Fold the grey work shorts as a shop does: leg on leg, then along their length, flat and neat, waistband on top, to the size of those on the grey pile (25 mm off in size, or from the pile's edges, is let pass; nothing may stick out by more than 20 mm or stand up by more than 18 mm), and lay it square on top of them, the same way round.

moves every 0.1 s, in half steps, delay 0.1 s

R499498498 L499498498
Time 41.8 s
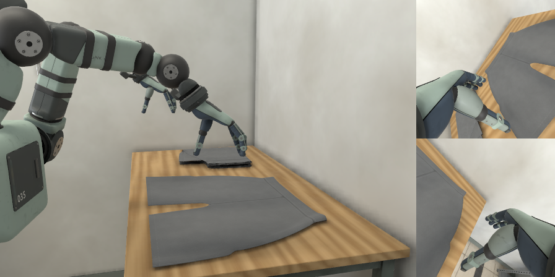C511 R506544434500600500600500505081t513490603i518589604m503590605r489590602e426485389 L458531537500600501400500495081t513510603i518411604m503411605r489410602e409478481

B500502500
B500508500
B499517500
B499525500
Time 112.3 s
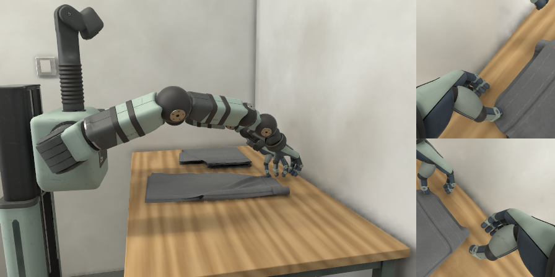C511 R562581514496598520594497534040t513513604i518565605m503565605r489566602e478520462 L565596559504598480400505507044t513489605i518432605m503432605r490431603e467540573

R500508515 L491498516
R500506515 L491500516
R500506516 L493496512
R500506515 L492490506
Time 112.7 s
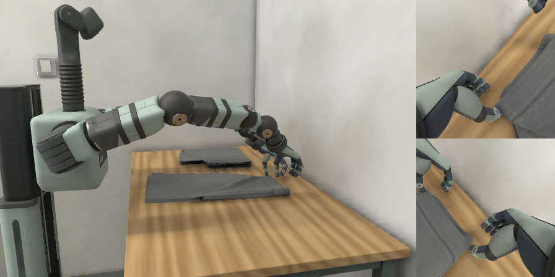C511 R563583518496598520594497534040t513513604i518565605m503565605r489566602e478523466 L564597563504598480400505507045t513489604i518432605m503432605r490431603e467539576

R500504515 L492480500
R498502514 L491474495
R497504512 L491470495
R497502512 L490472491
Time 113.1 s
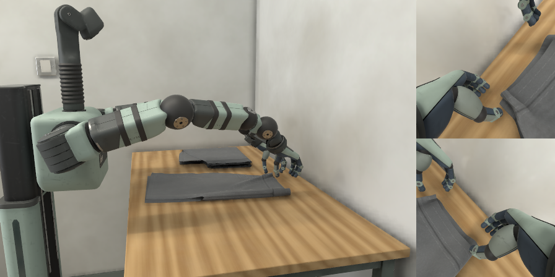C511 R564585521496598520594497534040t513513604i518565605m503565605r489566602e479526470 L564593564504598480400505507045t512489604i518432605m503432605r490431603e466536577

R499502512 L490474489
R497502510 L488480484
R495502509 L489486480
R496500507 L488490474
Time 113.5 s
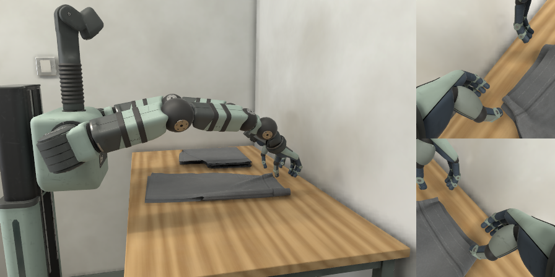C511 R564586524496598520594497534040t513513604i518565605m503565605r489566602e479528473 L562588562504598480400505507045t512489604i518432605m503432605r490431603e465532578

R496500507 L489492472
R496502507 L488496474
R497502505 L489496478
R496500501 L493496488
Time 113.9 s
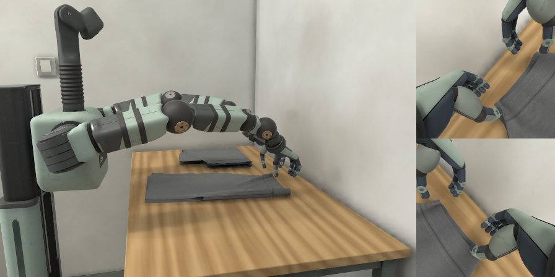C511 R564586526496598520594497534040t513513604i518565605m503565605r489566602e479530475 L561587556504598480400505507045t512489604i518432605m503432605r490431603e464529578

hold
hold
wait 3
R495498497
hold
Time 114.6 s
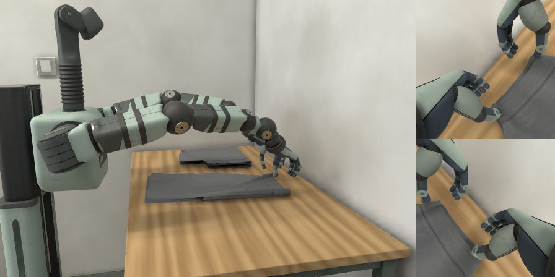C511 R564586527496598520594497534040t513513604i518565605m503565605r489566602e478530476 L560587555504598480400505507045t512489604i518432605m503432605r490431603e464528578

hold
hold
R495504497 L498502499
R495508497 L498506499
R497510497 L496510499
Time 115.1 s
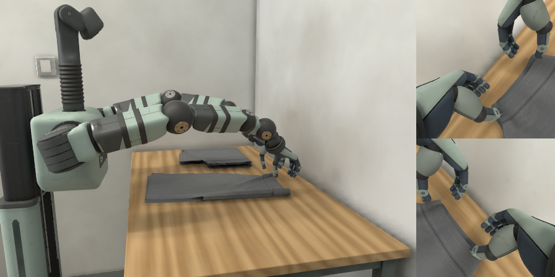C511 R564587526496598520594497534040t513513604i518565605m503565605r489566602e479530475 L560587555504598480400505507045t512489604i518432605m503432605r490431603e464529578

R496512499 L496512499
R494514498 L498514501
R494516498 L498516501
R495518497 L496518499
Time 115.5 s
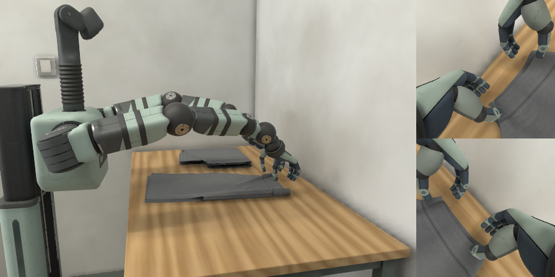C511 R564590526496598520594497534040t513513604i518565605m503565605r489566602e479531475 L560590555504598480400505507045t512489604i518432605m503432605r490431603e465530578

R494520498 L496518499
R494520498 L498516499
R494518498 L498516499
R495514497 L496516499
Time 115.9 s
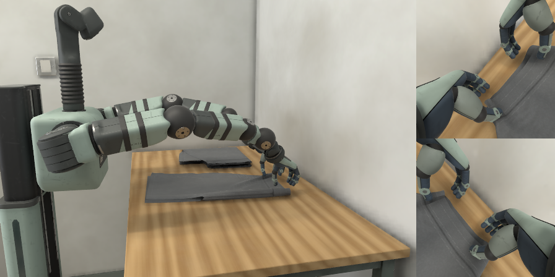C511 R563595527496598520594497534040t513513604i518565605m503565605r489566602e479533475 L561595555504598480400505507045t512489604i518432605m503432605r490431603e465532578

R497512497 L496512499501500498500
R497512497 L498510499
R494508498 L498508499
R494504498
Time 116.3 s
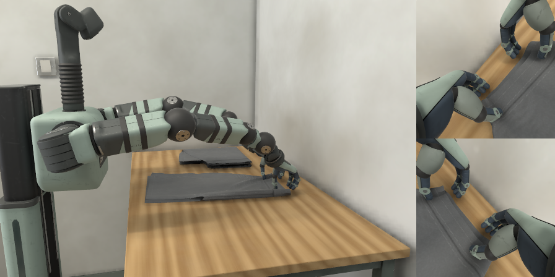C511 R563598526496598520594497534040t513513604i518565605m503565605r489566602e480535475 L561598555504598480400506507045t512489604i518432605m503432605r490431603e465534578

Lt500499500
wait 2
L496500499
R496502499 L496504499
R496506499 L496506499
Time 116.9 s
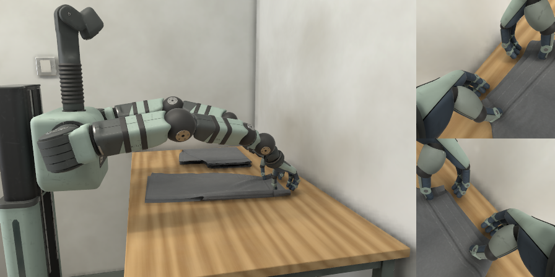C511 R563598526496598520594497534040t513513604i518565605m503565605r489566602e480535474 L561598555504598480400506507045t512489604i518432605m503432605r490431603e465535578

R496506501 L497506497
R496506501 L497508497
R496508501
R498510499 Lt501499500
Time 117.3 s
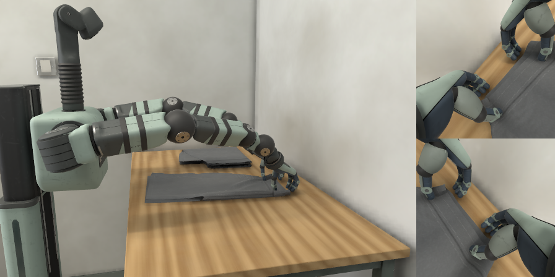C511 R563599527496598520594497534039t512513604i518565605m503565605r489566602e480536475 L561598555505598480400506507044t512489604i518432605m503432605r490431603e466535578

R498510499
R496510501 L499508498
L499510498
Rt500501501
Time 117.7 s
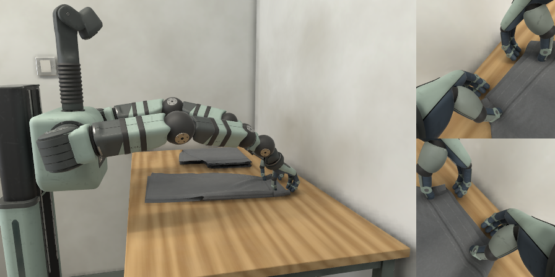C511 R563600527496598520594497534040t512513604i518565605m503565605r489566602e480537476 L561599555504598480400506507044t512489604i518432605m503432605r490431603e466536577

Rt501501501
hold
L499508498
hold
Lt502500501
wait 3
Rt502500500 L497510497499500502500
R498510499501500504500 L499510498499500504500t501500500
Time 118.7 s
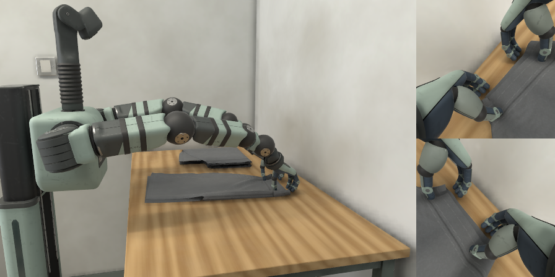C511 R563600527496598520594497534039t512513605i518565605m503565605r489566602e480537476 L561598555504598480400506507044t513489605i518432605m503432605r490431603e466536577

R498512499500500506500 L499510498498500506500
R498510501499500504500 L498510499498500506500
R496510501499500504500 L499510498498500506500
R496510501498500506500t501501500 L499510498498500506500
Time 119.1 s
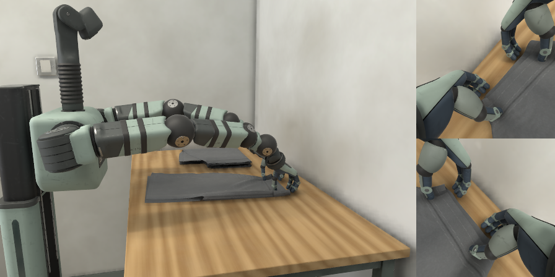C511 R563600527492598520594501534040t513513605i518565605m503565605r489566602e480540478 L561599555500598479400501507044t513489605i518432605m503432605r490431603e467537574

L496510499498500506500t501500500
R496508501499500502500
L497508497
R496510501 Lt500501500
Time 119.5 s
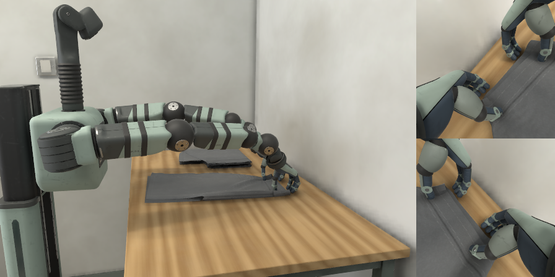C511 R563600527489598519594504534040t513513605i518565605m503565605r489566602e479543480 L561599555497597478400498507044t513489605i518432605m503432605r490431603e467539571

Lr500501499
hold
hold
Rt500504500i500496500m500497500r500496500 L496510499499498502500t500497500i500503500m500503500r500503500
R492510498t500505500i500495500m500495500r500495500 L494512498498498508500t500495500i500505500m500505500r500505501
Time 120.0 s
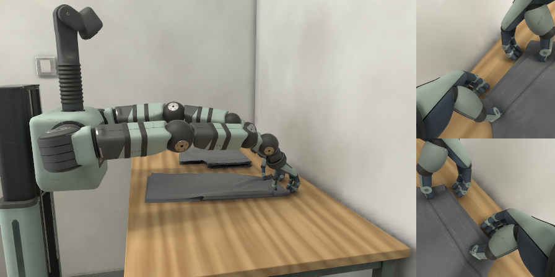C511 R564600527490598519594503534040t513513605i518565605m503565605r489566602e479544480 L561599555497597478400498507044t513489604i518432605m503432605r490433602e467539571

R490510497i500495500r500495500 L492512498498500508500i500505500
R490510497t500505500i500494500m500495500r500495500 L490512497i500505500m500505500r500505500
R490510497t500504500i500494500m500495500r500495500 L488512499t500496500i500505500m500505500
Rt500504500i500494500r500495500 L486510498t500495500i500505500m500505500r500505500
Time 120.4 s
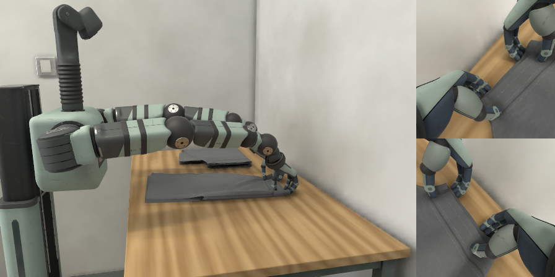C511 R562600526490598519594503534029t513517604i518559606m503559605r489560602e479541479 L560599555494597477400496507036t513486605i517438605m503437605r490436602e468541569

R492510498t500504500i500494500m500495500r500495500 L488510499i500505500m500505500r500505500
R490510497t500504500i500494500m500495500r500495500 L488510499t500496500i500505500m500505500r500504500
R490510497t500504500i500494500m500495500r500495500 L488508499t500496500i500506500m500505500r500504500
R490510497t500504500i500493500m500495500r500495500 L488508499t500496500i500506500m500505500r500504500
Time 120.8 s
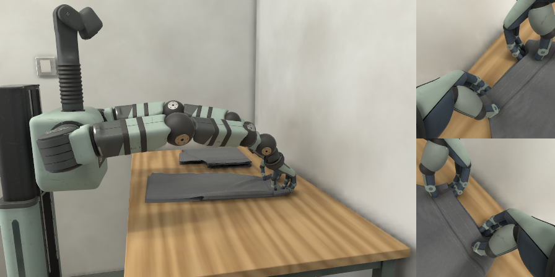C511 R561600526490598519594503534020t513521604i518552606m503554605r489554602e480538477 L559599555494597477400495506025t513481604i518444606m503443605r490441602e467538572

R490508497t500504500i500493499m500494499r500495500 L490508499t500496500i500506500m500505500r500504500
R490510497t500505500i500492499m500494499r500495500 L490508499t499496500i500506500m500505500r500504500
R490510497t499505500i500492499m500494500r500494500 L490508499t499496500i500507500m500505500r500504500
R490510497t499505500m500495500r500494500 L490510499t499496500i500507499m500505500r500504500
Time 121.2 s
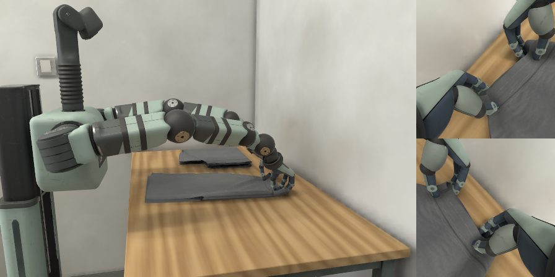C511 R560600526490598519594503534012t513523605i518545606m503550605r489548602e480536475 L558599555494597477400495506016t513477604i518450606m503447605r490446602e467537574

R490510497t499506500i500494499m501494500r500494500 L489510501t499495500i500508499m500506500r500504500
R491510495t499507499m501493499r500494500 L487510501t499495500i500508499m500506500r500504500
R491512495t499508500m500492499r500495499 L489510501501500502500t499494499m500506499r500504500
Rt499505499i499497499m500497498 Lt499498499i499503499m500507499r500505500
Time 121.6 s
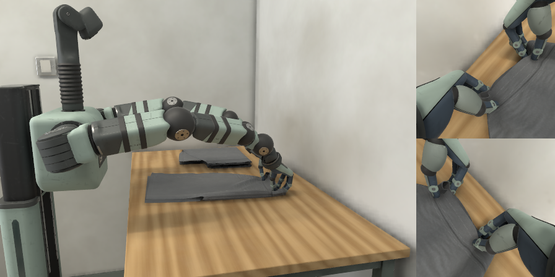C511 R559600526490598519594503534006t513525605i519540605m503546607r489541603e480534474 L556599555494597477400495506010t513476605i518455606m503452606r490450602e466535576

Rt501518494i498491496m500493496 Lm500507499r500505500
R495512495t503531487i497484492m501489494 Lm500507499r500505500
Rt504538480i496480488m501486493 Lt499495499i500504499m500502499r500506500
Rt504536481 L495510503t501482495i499511496m500505497r500507500
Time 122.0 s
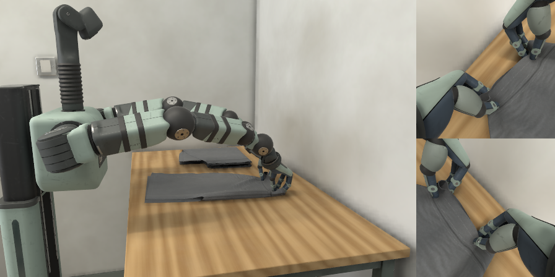C511 R559600526490598519594503534001t514528605i518540605m502544606r489539602e480534473 L556599555493597477400495507009t513478605i517457606m503456606r490456602e466535576

Lt502471489i498517492m501508495
Rt503534482 Lt504464483i498521489m501510494
hold
Li497520489m501509495
R496510499499500502500 Lt503466483m501509495
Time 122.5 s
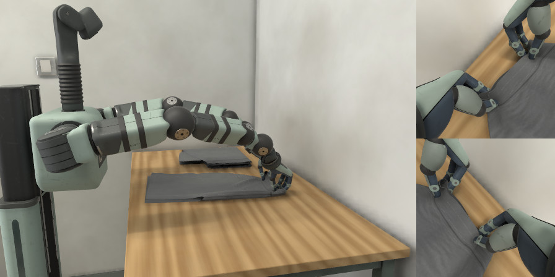C511 R559600526490598519594503534000t514529605i519541605m507544606r489539602e480534473 L556599555493597477400494507002t514474604i518460605m503458605r490462602e466535576

hold
hold
hold
hold
R495504497 L496504501501500498500
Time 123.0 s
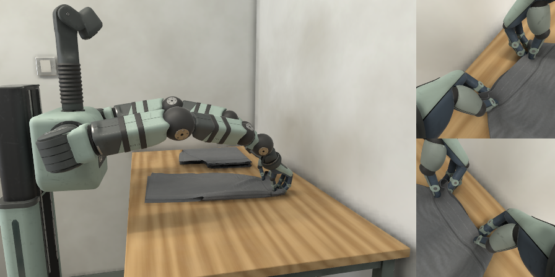C511 R559600526490598519594503534000t514529605i519541605m507544606r489539602e480534473 L556599555493597477400494506002t514473604i518459605m507459604r490462602e466535576

R492498498500500500500 L494498500
R490490497 L492490500501500496500
R489482495501500498500 L490482499
R489474495501500496500 L488474499502500494500
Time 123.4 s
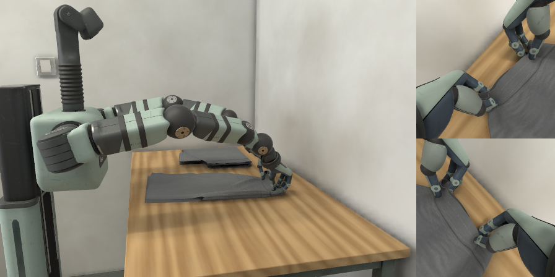C511 R559599526490598519594503534000t514530605i519541605m507544606r489539602e480532472 L556598555494597477400495507001t514473604i518459605m507459604r490462602e465533579

R488470497501500496500m497489494 L488470499502500494500i497521488
R488470497 L488470499502500494500
R490470497501500498500 L488470497502500494500
R490470497499500496500 L490472499502500494500
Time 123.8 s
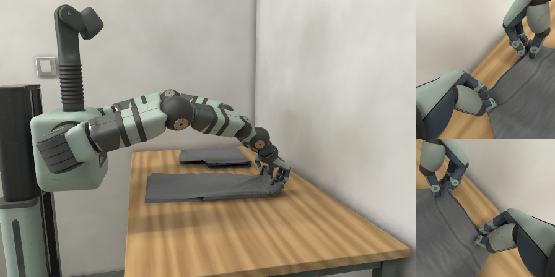C511 R557593525492598520594501534000t514530605i519541605m506543606r489539602e479525469 L554593555498598478400499506001t514473604i518459605m507459604r490462602e463527582

R488470497 L490472499502500494500
R490472497501500498500 L488474497502500494500
R492476498501500498500 L490476497
R492482498501500498500 L492482498501500496500
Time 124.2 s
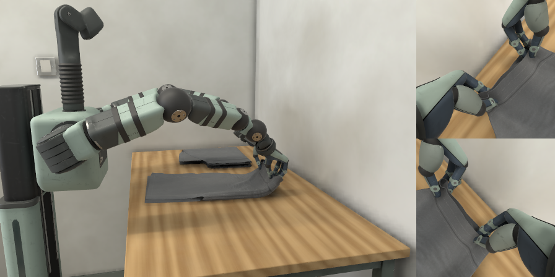C511 R555587525494598520594499534000t514530605i519541605m506543606r489539602e477520468 L552587555502598479400504506001t514473604i518459605m507459604r490462602e460523586

R494486498 L494486498
R496492499501500498500 L496492499
R496496499
hold
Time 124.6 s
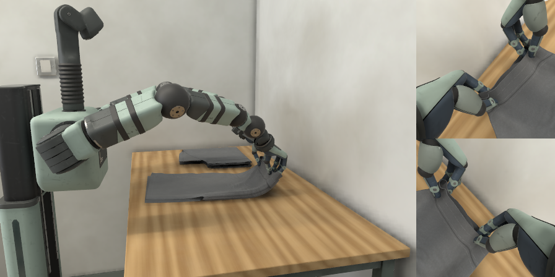C511 R555584525495598520594498534000t514530605i519541605m506543606r489539602e477518467 L551584554504598480400505506001t514473604i518459605m507459604r490462602e459521587

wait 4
R498500499
hold
R498498499
hold
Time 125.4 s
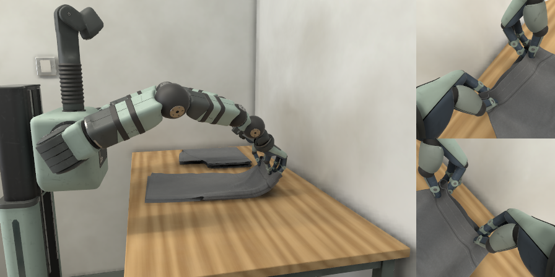C511 R555584525495598520594498534000t514530605i519541605m506543606r489539602e477518467 L551584554504598480400505506001t514473604i518459605m507459604r490462602e459521587

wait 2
R492496498501500498500 L492494498501500498500
R486492496501500496500 L486490498501500496500
R483490495502500494500 L482488497502500494500
R481488495502500494500 L478488496502500492500
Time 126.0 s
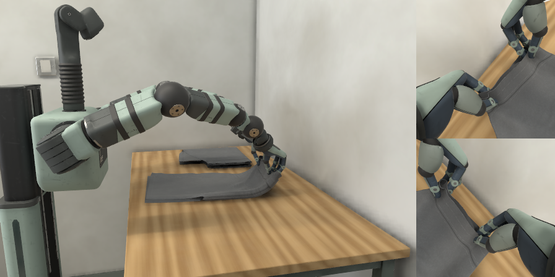C511 R554584525497598520594496534000t514530605i519541605m506543606r489539602e476516465 L550583554505598480400506506001t514472604i518459605m507459604r490462602e458520588

R476488496502500494500 L476486496502500492500
R474486495502500492500 L474484495500502492500
R472486495501500490500 L472484497501502490500
R470484496501500490500 L470482496501500490500
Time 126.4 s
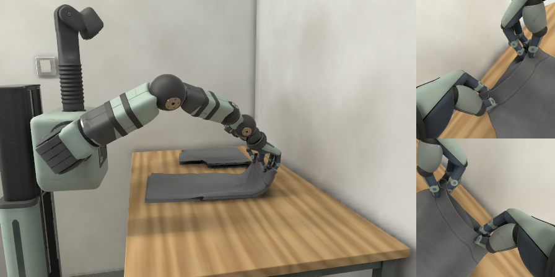C511 R549581524502598521594491534000t514530605i519541605m506543606r489539602e474511461 L546581554511598481401512507001t514472604i518459605m507459604r490462602e454516593

R470482496503500490500i496479488 L469482494503500490500
R470484494503500490500 L469482494503500490500
R470484494501500490500 L470482496501500490500e484496523
R470484496501500490500 L470484496501500490500e484498523
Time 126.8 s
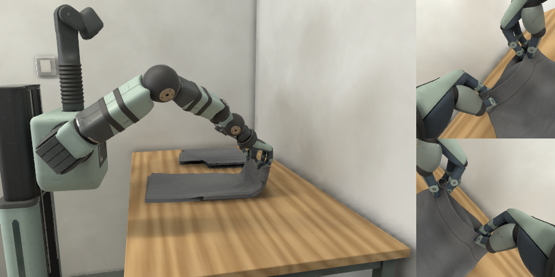C511 R544578523509597522593483534000t514530605i518541605m506543606r489539602e471506457 L540577553518597482402520507001t514472604i518459605m507459604r490462602e449513598

R472486497503500490500 L472484497503500490500e485496517
R474488495502500492500 L474484495502500492500
R479488494502500492500 L476486496502500492500
R481488495502500494500 L478488496500500494500
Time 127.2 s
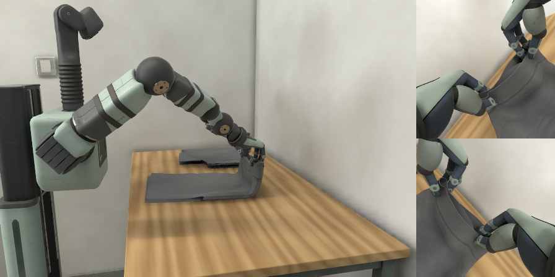C511 R538575523516596524591476533000t514530604i518541605m506543606r489539602e468502453 L534574552525595483404526507001t515472604i518458605m507459604r490462602e445512602

R482490497500500494500 L482490497500500494500
R486492498 L486492496
R490496497501500498500 L492494498
hold
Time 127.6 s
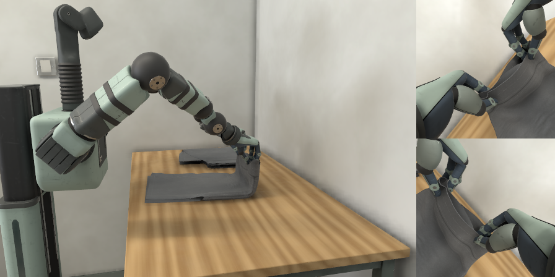C511 R535573522520595524590472533000t514530604i518541605m506543606r489539602e466499452 L531572552529594483405531507001t515472604i518458605m507459604r490462602e443511604

hold
hold
R498498499
hold
L496498499501500498500 B494500500
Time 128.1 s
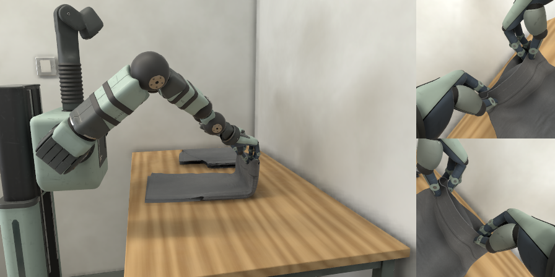C511 R535573522521595524590472533000t514530604i518541605m506543606r489539602e466499452 L531572552529594483405530507001t515472604i518458605m507459604r490462602e442510604

B483500500
B471500500
B461500500
L492494498 B452500500
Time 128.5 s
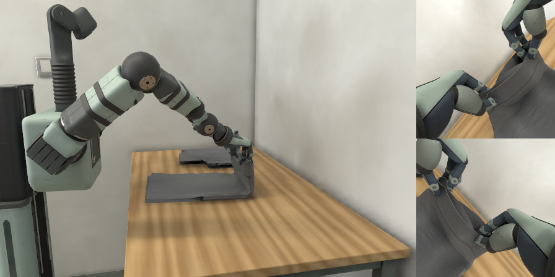C511 R526573521520595524590472533000t514530604i518541605m506543606r489539602e459499451 L523572550529594483405531507001t515472604i518458605m507459604r490462602e435510604

B445500499
B439501499
B436501499
B435500500
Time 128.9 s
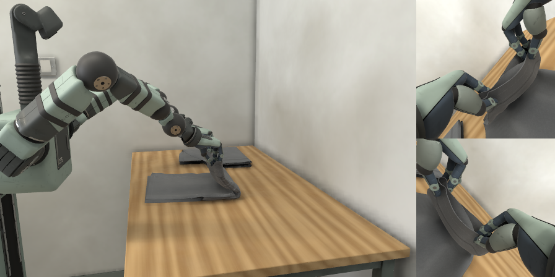C511 R501573517521595524590472533000t514530604i518541605m506543606r489539602e436499447 L498572547529594483405531507001t515472604i518458605m507459604r490462602e412510600

B437500500
B440500500
B446500499
B453500499
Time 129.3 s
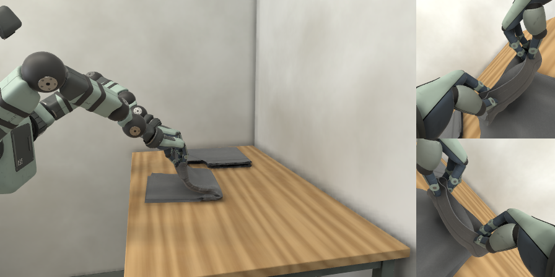C511 R474573513521595524590472533000t514530604i518541605m506543606r489539602e408499444 L470572543530594483405531507001t515472604i518458605m507459604r490462602e385511596

B462501500
B472501500
B484500500
hold
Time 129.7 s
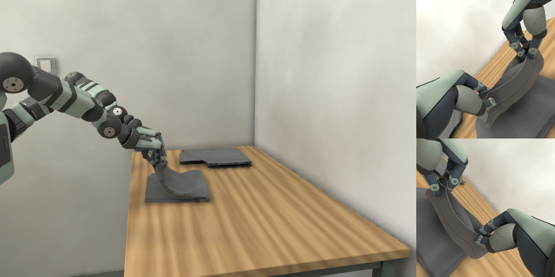C511 R458573511521595524590472533000t514530604i518541605m506543606r489539602e391499442 L455572541530594483405531507001t515472604i518458605m507459604r490462602e368511594

hold
hold
hold
hold
